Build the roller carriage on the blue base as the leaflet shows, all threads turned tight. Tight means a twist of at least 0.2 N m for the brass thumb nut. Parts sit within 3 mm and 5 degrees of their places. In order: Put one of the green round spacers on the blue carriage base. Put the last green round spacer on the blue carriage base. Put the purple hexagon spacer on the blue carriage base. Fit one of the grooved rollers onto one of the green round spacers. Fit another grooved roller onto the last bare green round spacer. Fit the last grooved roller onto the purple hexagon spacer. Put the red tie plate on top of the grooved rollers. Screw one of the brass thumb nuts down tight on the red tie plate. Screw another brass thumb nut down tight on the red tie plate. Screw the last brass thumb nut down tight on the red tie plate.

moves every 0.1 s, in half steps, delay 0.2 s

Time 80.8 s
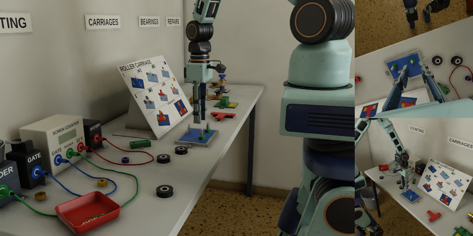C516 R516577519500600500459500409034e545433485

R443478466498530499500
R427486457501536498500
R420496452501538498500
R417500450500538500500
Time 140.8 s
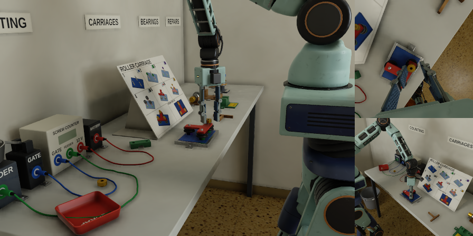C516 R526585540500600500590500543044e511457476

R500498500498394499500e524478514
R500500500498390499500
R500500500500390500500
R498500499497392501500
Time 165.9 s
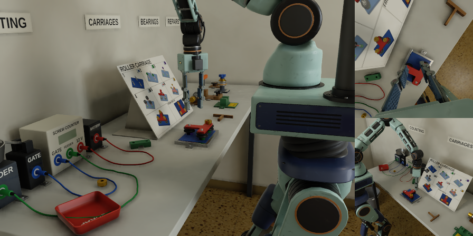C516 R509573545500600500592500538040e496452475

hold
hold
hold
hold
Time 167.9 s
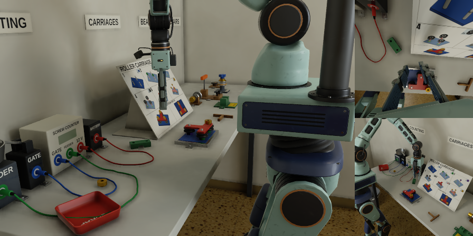C516 R482568530500600502497498600036e497440465

R423488477499462502500
R422492485501464503500
R422494496501464503500e481518494
R420494504503464503500
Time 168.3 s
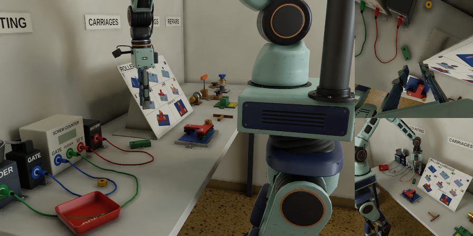C516 R467565522499600502469498595036e496440459

R421494513503464503500
R424496523503464503500
R426498528502466505500
R428500529502472505500
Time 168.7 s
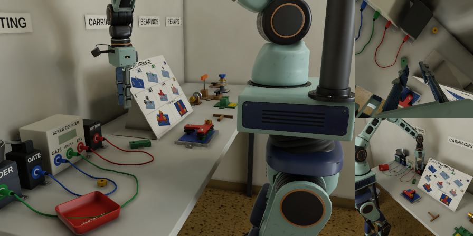C516 R450563523497600504444496583036e492445460

R435500527502478505500
R440502525502482505500
R448506526501484503500
R445512529501478503500
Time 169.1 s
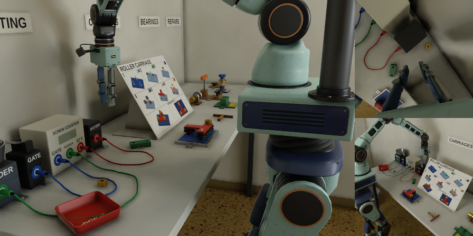C516 R434563528494600504427493568036e487453466

R441520532500474504500
R449528529500480504500
R464538520501488503500
R475560513501494503500
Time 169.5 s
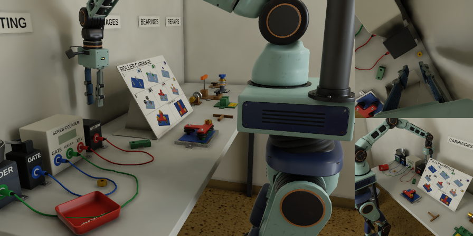C516 R422565534492600504418491556036e484463474

R483580510
R490580509
R497566503
R500548500
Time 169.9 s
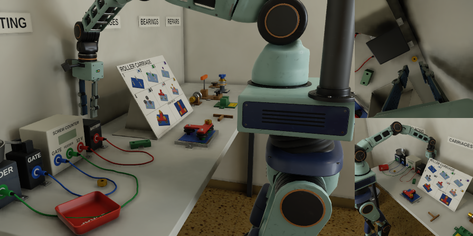C516 R416578538491600503414491551036e480475480

R502536501
R500518500
hold
hold
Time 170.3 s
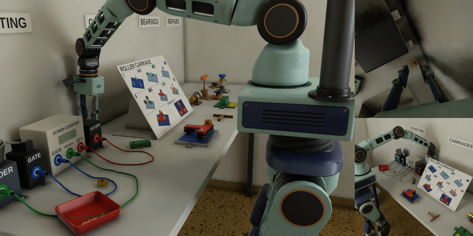C516 R415589538490599503415490551036e479483482

R500500500
R500502500
R496506500501498498500
R492512499501496498500
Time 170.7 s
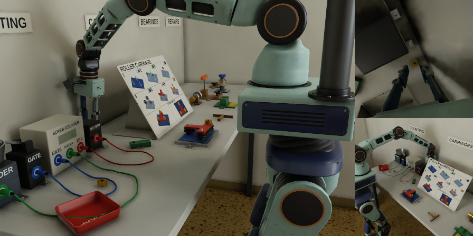C516 R415590538490599503415490551036e479483482

R490518498499496497500
R492520499
R496522500500498500500
R498518499500498500477
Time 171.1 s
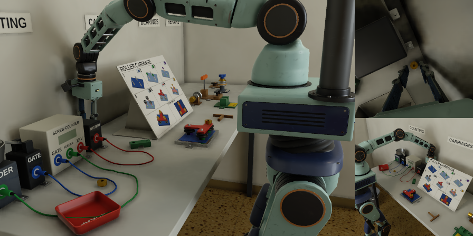C516 R413593538492600503413491549036e478487482

R498512499
hold
R500502500
hold
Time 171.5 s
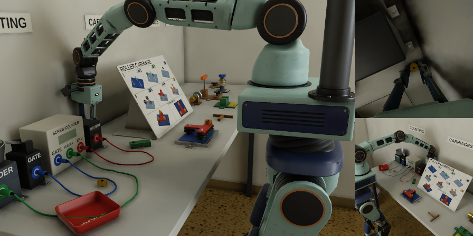C516 R413596538492600503413492548025e478491483

hold
R500498500
R502490501
R503476499
R505458498
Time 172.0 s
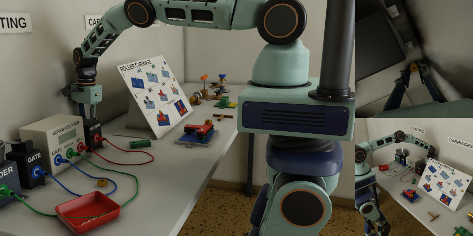C516 R413596538492600503413492548024e478490483

R508444497
R508452497
R505468498
R503486499
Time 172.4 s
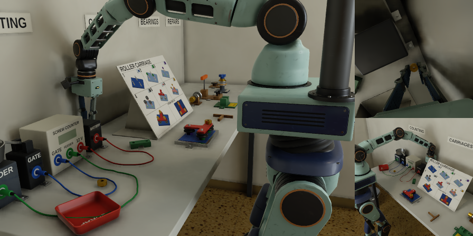C516 R414588538491600503413491548024e479483482

hold
hold
hold
R500482500
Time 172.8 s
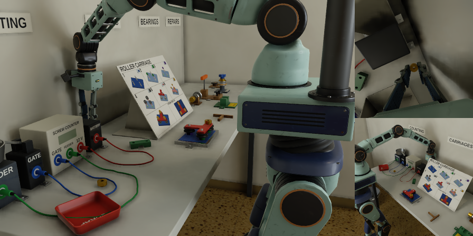C516 R415584537492600503413492548024e479480481

R501462498
R508432492e507454477
R519416484
R534422475501494498500
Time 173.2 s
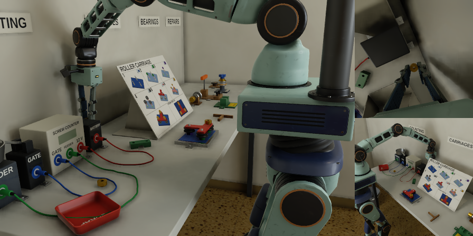C516 R415578537492600503413491548024e480477480

R553444470499486497500
R564468466499474497500
R571486464498466495500
R570498466498462495500
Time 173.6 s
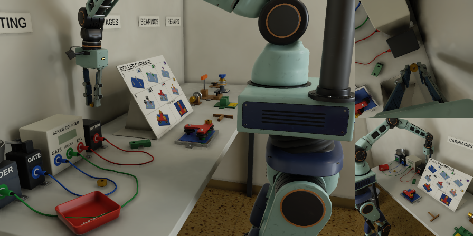C516 R424564532491600503410491542024e484461473

R571502469500462496500
R573504470500462496500
R572506471500462496500
R573510476498462495500
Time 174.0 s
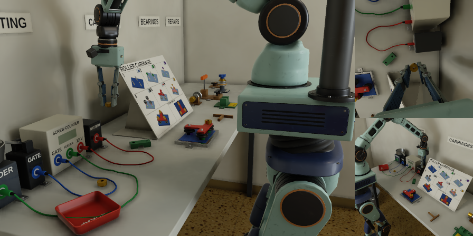C516 R440563525493600500401493515024e492448470

R574510479500462496500
R578514485500462496500
R577516493500462496500
R574522505500462496500
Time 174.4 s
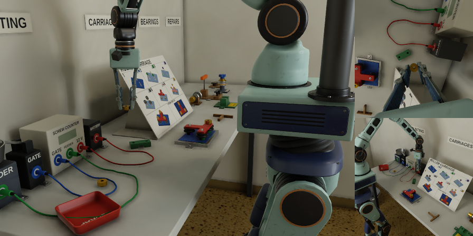C516 R456565520495600499401495486024e500439470

R570526514500462496500
R568528524502462496500
R565530531502462496500
R560532538501464498500
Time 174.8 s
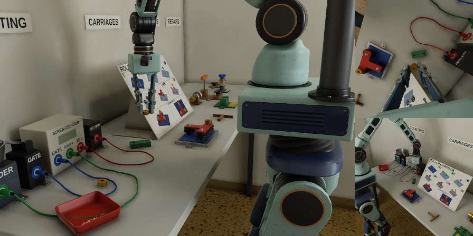C516 R472571521498600499409498458024e506436475

R552532541501470498500
R542526535501480498500
R529518525503482499500
R514508512502450501500e512502518
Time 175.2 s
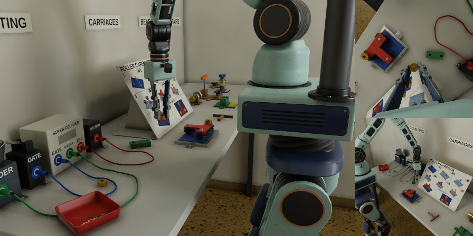C516 R484578530500600499422500437024e510437484

R505502504500412500500
R500498500500394500500
R498500499500390500500
R499500497498390499500
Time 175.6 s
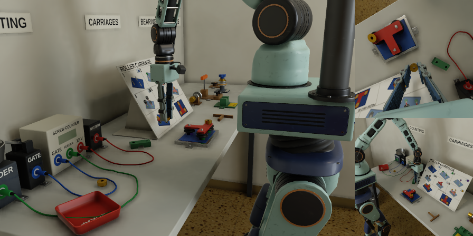C516 R487579532500600500459500409024e513438490

R498500499498392499500
R498500499499390502500
R498500499499390502500
R501498498499392502500
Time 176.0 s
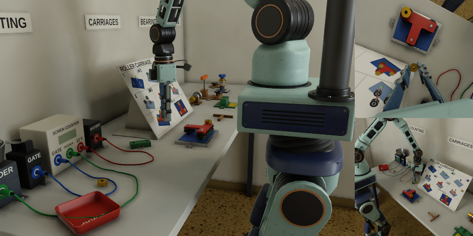C516 R487579532500600500540500408024e520438495

R498500499500390500500
R498500499500390500500
R498500499499390502500e528506520
R500498500499390502500
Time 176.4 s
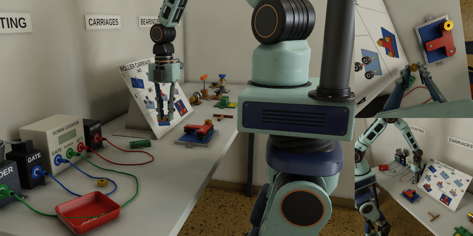C516 R487579532500600500595500467024e527438502

R501500498501390503500
R500500500501390503500
R498500499502400501500
R500504500506436496500
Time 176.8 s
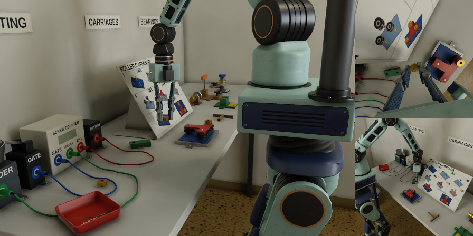C516 R487579532500600500588500548024e533440506

R501508498509478493500
R499506497509496495500
hold
hold
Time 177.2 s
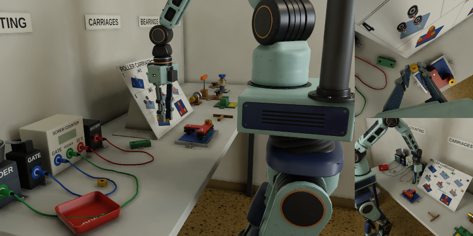C516 R487580532502600505563495577024e534441508

hold
hold
B496500500
B484500500
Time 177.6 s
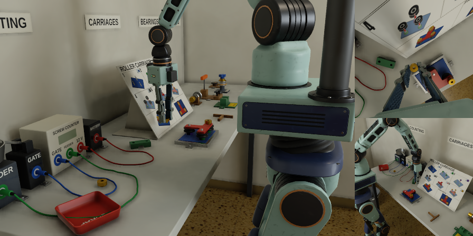C516 R487580532503600506563494577024e533441507

R502498501 B468500500
B455500500
B447501500
B447501500
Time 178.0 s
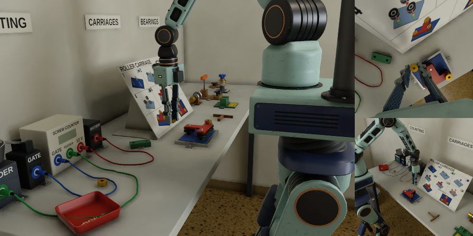C516 R495580529503600505563494577024e539441505

B453500500
B464500500
B479500500
hold
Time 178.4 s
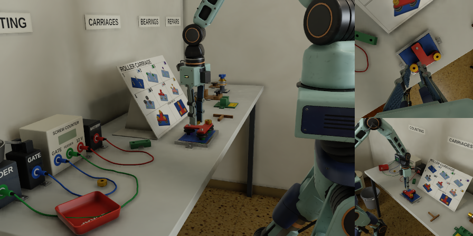C516 R516580522503600506563494577024e560440497

R496502500499500497500
hold
hold
hold
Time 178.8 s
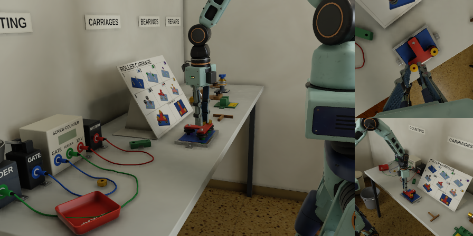C516 R518580520503600505563494577024e565441495

hold
R500506500
R502512501
R501514503
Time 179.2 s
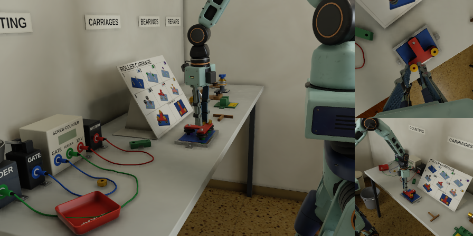C516 R518580520503600505563494577024e564441495

R501514503
R500514500
R500510500500502500500
R502506501500512500500
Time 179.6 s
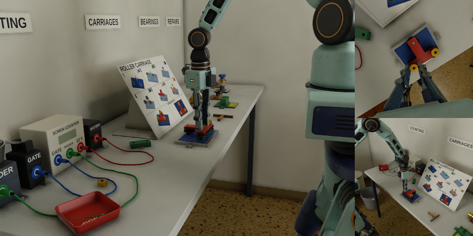C516 R519583521503600505563494577024e563442497

R502506501500522500500
R502506501501530498500
R502506501501536498500
R502504501501538498500
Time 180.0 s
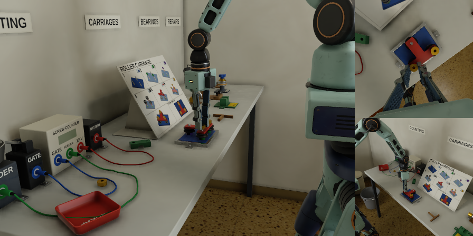C516 R519584521504600505574494568025e562443496

R502504501501538498500
R501504503501538498500
R501504503501538498500
R501504503501538498500
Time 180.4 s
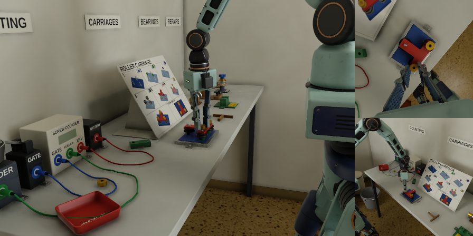C516 R518584521505600504588494548024e560443495

R501504503501538498500
R501504503501538498500
R501504503501536498500
R501504503501538498500
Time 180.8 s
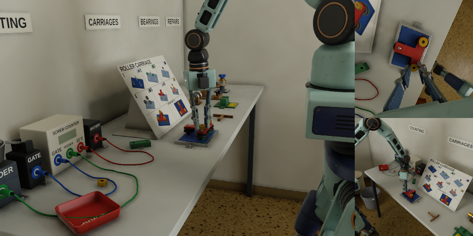C516 R518584521505600502598494521024e558443494

R501504503499538497500
R501504503499538497500
R503504503501538498500
R503504503501538498500
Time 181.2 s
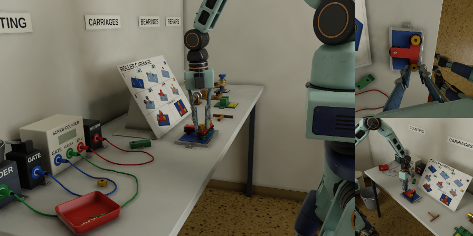C516 R518584521506600500600494494024e556443493

R503504503501538498500
R503504503501538498500
R503504503501538498500
R503504503501538498500
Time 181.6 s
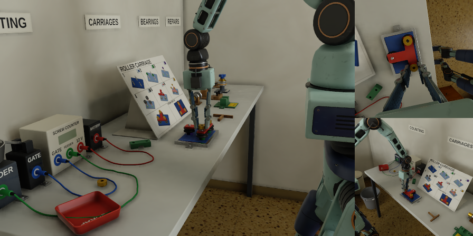C516 R518584521506600499594494467024e555443492

R503504503501538498500
R503504503501538498500
R503504503501538498500
R503504503501538498500
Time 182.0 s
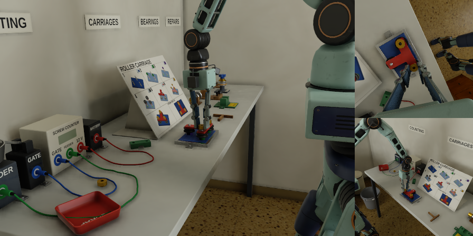C516 R518584521505600497581494442024e553443491

R503504503499538497500
R503504503499538497500
R503504503501536498500
R504504502501522498500
